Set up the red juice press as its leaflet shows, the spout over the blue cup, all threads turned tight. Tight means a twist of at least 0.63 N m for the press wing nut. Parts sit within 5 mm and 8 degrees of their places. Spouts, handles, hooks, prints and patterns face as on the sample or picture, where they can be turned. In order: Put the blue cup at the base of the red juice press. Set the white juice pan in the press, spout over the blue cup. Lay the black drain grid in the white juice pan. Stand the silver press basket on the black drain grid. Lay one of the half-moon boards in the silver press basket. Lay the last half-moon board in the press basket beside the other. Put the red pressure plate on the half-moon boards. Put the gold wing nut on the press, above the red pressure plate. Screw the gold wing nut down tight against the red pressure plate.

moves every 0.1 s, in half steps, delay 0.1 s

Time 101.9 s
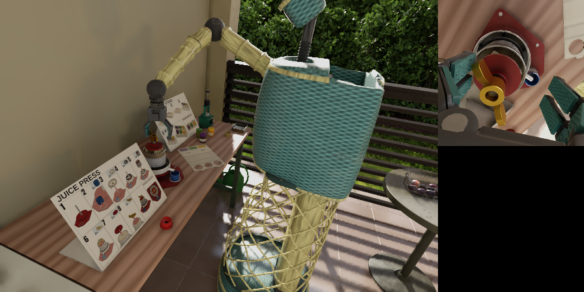C528 R437641530501600500600499498100e498521613

R594500446502510500500e508458467
R556500392501508498500e475470413
R503500368501508498500e453494392
R446502388500508498500
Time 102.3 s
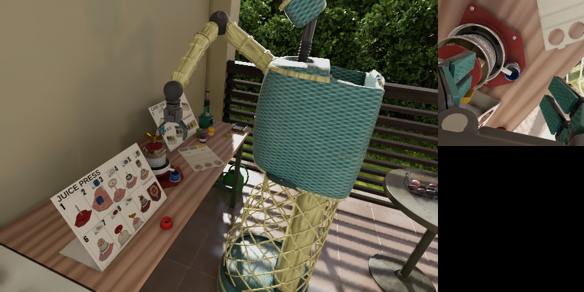C528 R454641524500600500600500491099e500513609

R405504432500510500500
R403502507498510500500
R427502571498508500500
R471502616499508502500
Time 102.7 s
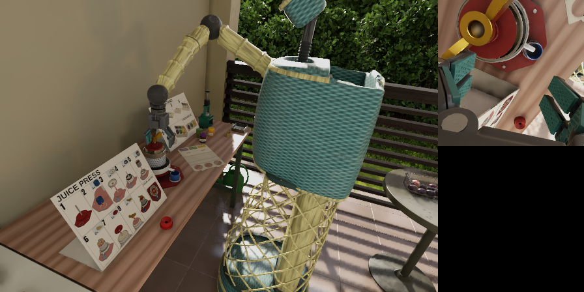C528 R439642509501600500599499483099e491520596

R520502625500510502500e546482588
R574500583500510500500e553460565
R607498523500508500500
R587500450502508500500
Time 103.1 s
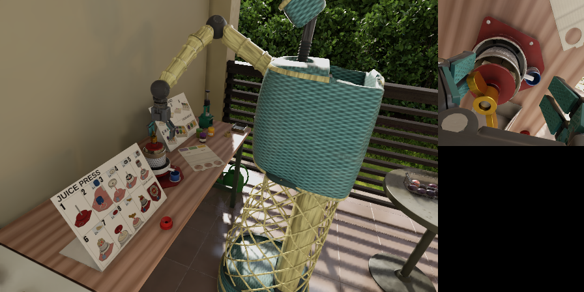C528 R441642531500600499597500477100e499517612

R544500395502510500500
R491502368501510498500
R450502378500508498500e449522399
R410502433498508500500
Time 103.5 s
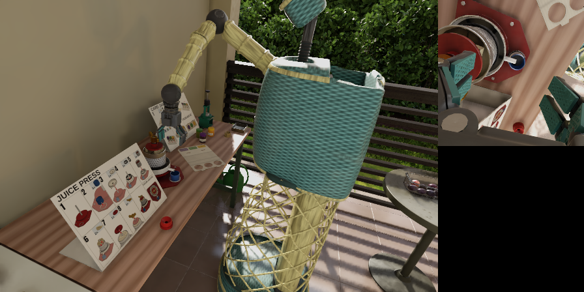C528 R452642514500600501595500469099e496513599

R391502502498508500500
R424502568498508500500
R474502603498508500500
R502500578
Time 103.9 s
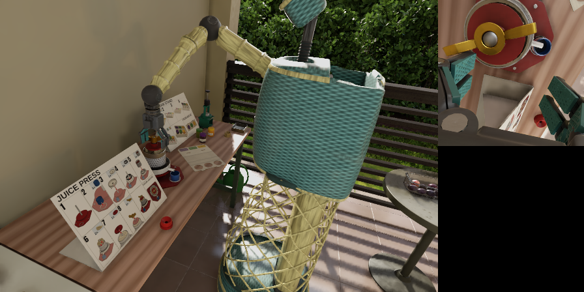C528 R433643511501600500593499463099e491520594

R505498530500502502500
hold
hold
hold
